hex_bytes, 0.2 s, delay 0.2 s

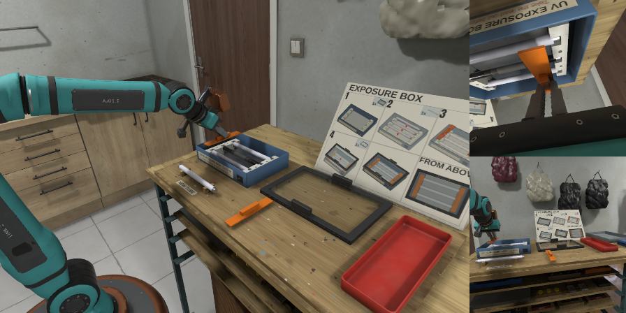R -66 388 937, 52 74 43, -64 0 77, 11. Base. Camera 498, -3 46 89, 100 6 0

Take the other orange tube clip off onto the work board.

8E65F4735800800800FFF800800800
